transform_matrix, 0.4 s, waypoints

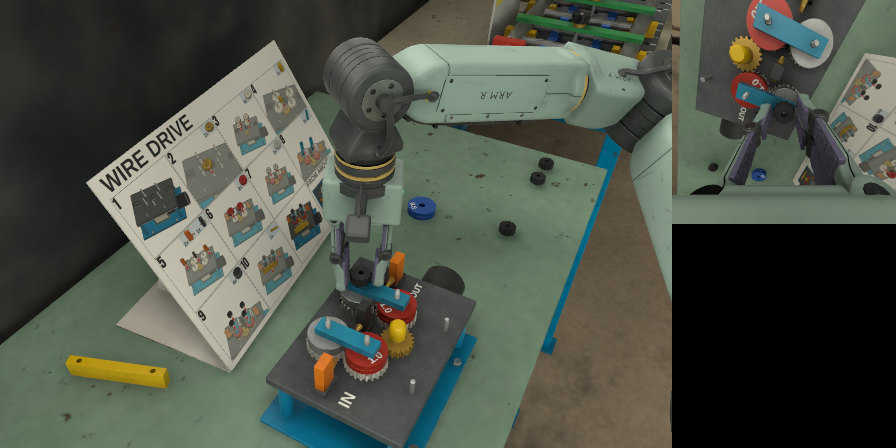R 628 -61 963, 0 0 -100, 92 38 0, 31. Base. Camera 401 397 1467, 38 -66 -65, -87 -49 0
matrix: -0.385 0.923 0.003 0.628 0.923 0.385 0.001 -0.061 0.000 0.003 -1.000 0.963; gripper: 0.031
base: 0.000 0.000 0.000

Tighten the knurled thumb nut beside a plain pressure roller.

matrix: -0.946 0.326 0.001 0.628 0.326 0.946 0.000 -0.060 -0.001 0.001 -1.000 0.963; gripper: 0.000
